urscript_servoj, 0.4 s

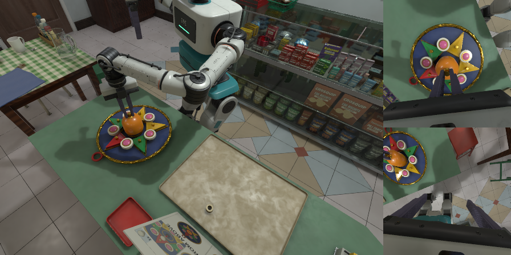R joints 122 39 -82 112 -56 105 -91, 332 -138 321, 0 0 -100, -17 -99 0, 128. L joints 87 34 -79 85 87 -99 -42, 519 182 129, 0 0 -100, -100 4 0, 16. Torso joints 351. Base. Camera 569 815 731, -32 -55 -77, -87 49 1
servoj([2.1245, 0.6726, -1.4314, 1.9557, -0.9695, 1.8271, -1.5802]) # right
rq_move(0) # right
servoj([1.5105, 0.5953, -1.3800, 1.4920, 1.5098, -1.7265, -0.7277]) # left
rq_move(223) # left
set_torso([0.351])
set_base([0.000, 0.000, 0.0000])

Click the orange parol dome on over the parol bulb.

servoj([2.1182, 0.6768, -1.4348, 1.9674, -0.9759, 1.8187, -1.5775]) # right
servoj([1.4973, 0.5992, -1.4070, 1.4963, 1.5026, -1.6912, -0.7271]) # left
rq_move(255) # left
set_torso([0.356])
set_base([0.000, 0.000, 0.0002])
